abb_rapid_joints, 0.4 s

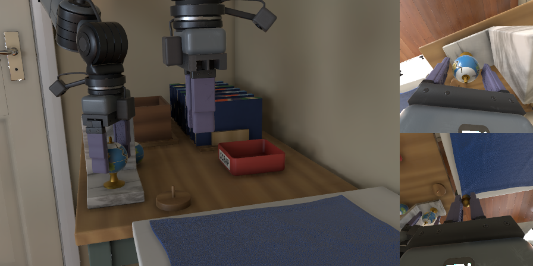R joints 64 5 -110 56 -57 -10 -69, 482 -53 182, 1 0 -100, 53 -85 0, 21. L joints -10 2 -36 78 11 -68 28, 272 54 74, 0 0 -100, -4 100 0, 76. Torso joints 720. Base. Camera 650 -562 312, -31 91 -27, 95 31 -2
T_ROB_R: MoveAbsJ [64.1,5.0,-110.5,55.6,-57.1,-9.6,-69.0], vmax, fine, tool0;
T_ROB_R: g_MoveTo 20.8;
T_ROB_L: MoveAbsJ [-9.8,2.0,-35.7,77.7,11.0,-68.3,27.6], vmax, fine, tool0;
T_ROB_L: g_MoveTo 75.8;
Set_torso [720.1];
Set_base [0.0,0.0,0.0];

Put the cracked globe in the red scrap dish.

T_ROB_R: g_MoveTo 0.0;
T_ROB_L: g_MoveTo 45.9;
Set_base [0.0,-0.1,0.0];
